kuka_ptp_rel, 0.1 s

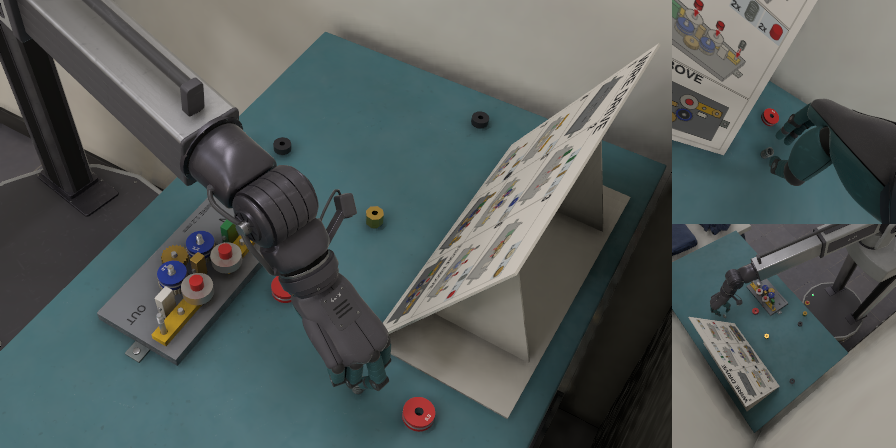R joints 4 83 290 -1 -46 3, 925 -48 59, 0 0 -100, 99 -10 0, 26, tips 15 27 122, 24 68 123, 6 68 123, -9 31 78, -18 32 70. Torso joints 703. Base. Camera 1211 -422 890, -41 48 -77, 75 66 1

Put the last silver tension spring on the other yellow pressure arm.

PTP_REL {A1 -0.02, A2 -0.43, A3 1.6, A4 -0.02, A5 0.43, A6 0.04}
GRIP(26.5)
